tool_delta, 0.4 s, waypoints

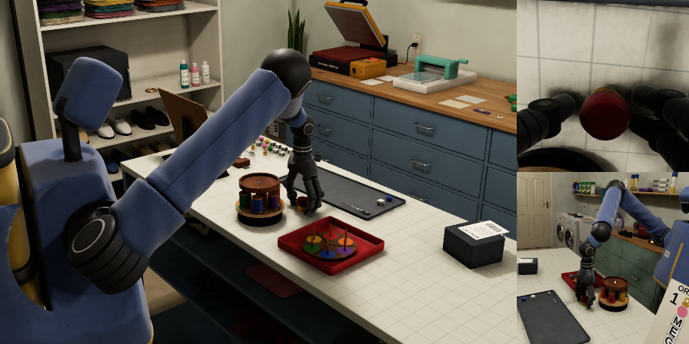R 125 876 1836, 0 100 -1, 63 0 -78, 52, tips 0 -38 177, 15 37 178, -15 36 178. Camera 899, -1 38 92, 100 2 0

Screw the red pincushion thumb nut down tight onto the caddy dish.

R500500500500500500475t500512500i500488500m500488500
